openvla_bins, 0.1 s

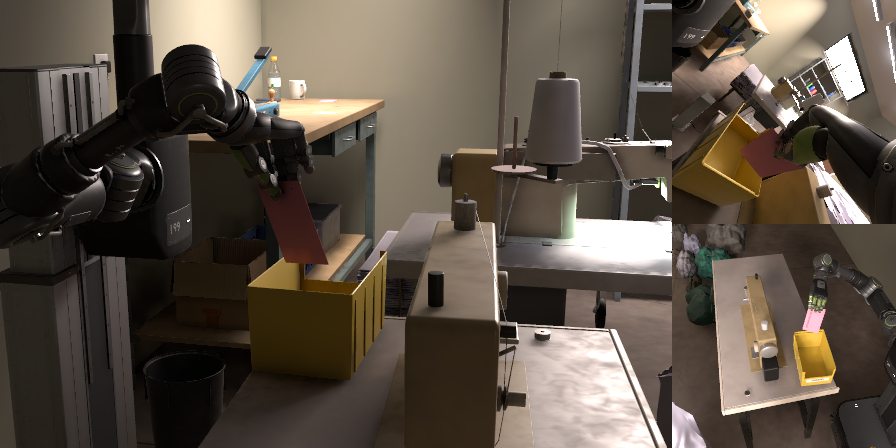R -79 -49 1075, 30 86 41, 35 -50 79, 0, tips 16 43 113, 25 59 112, 7 55 115, -11 52 111, -28 73 99. Camera 1218, 0 -97 -22

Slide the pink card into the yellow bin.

134 128 135 121 114 135 0 128 128 128 128 128 128 128 128 128 128 128 128 128 128 128
